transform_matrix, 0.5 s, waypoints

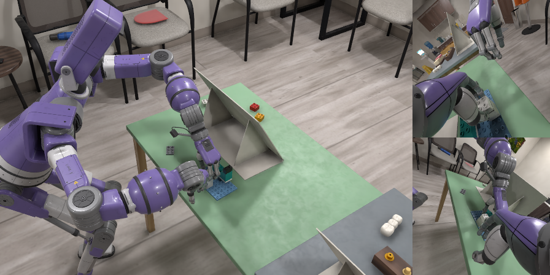R 517 -276 832, 0 0 -100, 27 96 0, 36, tips 15 21 124, 24 73 126, 6 72 125, -10 40 66. L 565 -136 785, 1 -1 -100, -57 82 -1, 25, tips 15 -27 124, 24 -67 125, 6 -67 125, -10 -43 56. Base. Camera 522 -1252 1913, 3 76 -65, 100 -4 -1
right matrix: -0.964 0.267 0.001 0.517 0.267 0.964 0.001 -0.276 -0.001 0.001 -1.000 0.832; gripper: 0.036; thumb: 0.015 0.021 0.124; index: 0.024 0.073 0.126; middle: 0.006 0.072 0.125; ring: -0.010 0.040 0.066
left matrix: -0.819 -0.574 0.011 0.565 -0.574 0.819 -0.009 -0.136 -0.004 -0.014 -1.000 0.785; gripper: 0.025; thumb: 0.015 -0.027 0.124; index: 0.024 -0.067 0.125; middle: 0.006 -0.067 0.125; ring: -0.010 -0.043 0.056
base: 0.000 0.000 0.000

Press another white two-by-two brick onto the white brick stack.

right matrix: -0.964 0.267 0.000 0.517 0.267 0.964 0.001 -0.277 0.000 0.001 -1.000 0.831; middle: 0.006 0.073 0.125
left matrix: -0.819 -0.574 0.008 0.564 -0.574 0.819 -0.006 -0.134 -0.003 -0.009 -1.000 0.772; gripper: 0.011; thumb: 0.019 -0.060 0.111; index: 0.022 -0.050 0.120; middle: 0.005 -0.052 0.119; ring: -0.011 -0.042 0.056
